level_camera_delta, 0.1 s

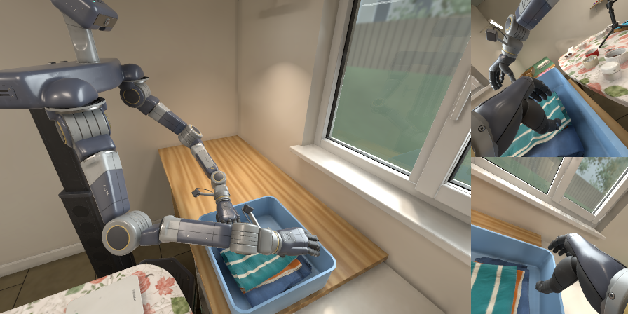R 188 563 467, 32 91 27, 91 -37 16, 77, tips 15 1 124, 21 92 125, 4 93 125, -13 92 121, -28 94 107. L -39 639 566, 5 88 -47, -32 46 83, 54, tips 15 -12 124, 21 -82 125, 4 -81 125, -12 -82 122, -28 -84 109. Base. Camera 1542, 0 46 89, 100 0 0

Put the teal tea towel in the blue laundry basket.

R500500500500500500499t500500500i500500500m500500500r500500500l500500500 L504482506491499494501t500500500i500501500m500501500r500501500l500500500 B500500500
